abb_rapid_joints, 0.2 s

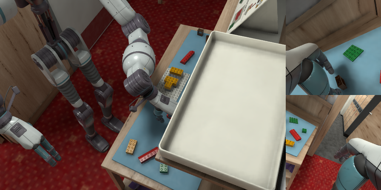R joints -32 66 30 136 49 -63 34, 428 -436 248, 1 0 -100, 100 1 1, 119, tips 21 -14 152, 30 130 154, 6 130 155. L joints 38 12 -48 95 -5 -94 68, 673 -7 78, 2 1 -100, -91 -42 -2, 27, tips 22 -25 153, 22 -91 154, 9 -55 92. Torso joints 567. Base. Camera 1048 -470 1096, -44 40 -80, 78 62 -12
T_ROB_R: MoveAbsJ [-32.4,66.0,30.5,135.7,49.4,-63.2,34.0], vmax, fine, tool0;
T_ROB_R: g_MoveTo 119.0;
T_ROB_R: Set_thumb [21.3,-13.5,151.9];
T_ROB_R: Set_index [29.9,129.6,153.6];
T_ROB_R: Set_middle [5.8,130.3,154.5];
T_ROB_L: MoveAbsJ [37.6,11.9,-47.8,94.9,-5.4,-93.9,68.2], vmax, fine, tool0;
T_ROB_L: g_MoveTo 27.4;
T_ROB_L: Set_thumb [21.7,-24.9,153.0];
T_ROB_L: Set_index [22.1,-90.8,154.4];
T_ROB_L: Set_middle [8.9,-54.7,92.5];
Set_torso [567.4];
Set_base [0.0,0.0,0.0];

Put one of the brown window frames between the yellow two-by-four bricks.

T_ROB_R: MoveAbsJ [-32.4,65.9,30.5,135.7,49.4,-63.2,34.0], vmax, fine, tool0;
T_ROB_R: Set_thumb [21.3,-13.4,152.0];
T_ROB_R: Set_index [30.0,129.5,153.6];
T_ROB_L: MoveAbsJ [37.6,11.4,-47.9,92.1,-5.9,-91.3,68.7], vmax, fine, tool0;
T_ROB_L: g_MoveTo 27.3;
T_ROB_L: Set_thumb [21.9,-25.6,153.1];
T_ROB_L: Set_index [21.8,-91.0,154.1];
T_ROB_L: Set_middle [8.9,-54.2,92.1];
Set_base [-0.1,0.0,0.0];
